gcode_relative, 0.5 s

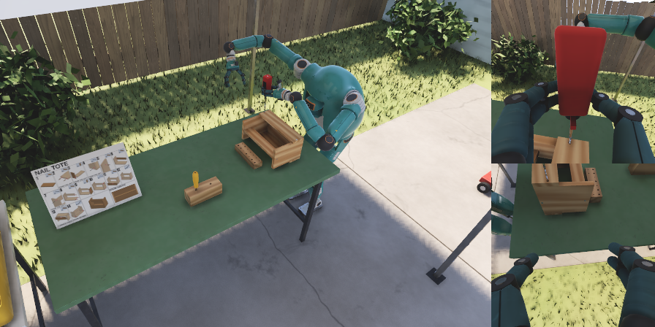R 467 -416 249, 10 60 -80, 99 -5 9, 106, tips 0 -62 146, 12 61 147, -12 61 146. L 415 -147 336, 14 -97 -22, -99 -14 1, 35, tips 0 28 145, 12 -24 145, -12 -24 145. Base. Camera 1506 1246 1359, -42 -60 -68, -84 53 5

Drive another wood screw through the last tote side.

T1 G91 G1 X0.0 Y0.0 Z0.0 A0.0 B0.0 C0.0 S106.6
T2 G91 G1 X0.7 Y0.0 Z-5.8 A0.0 B0.0 C0.0 S20.0
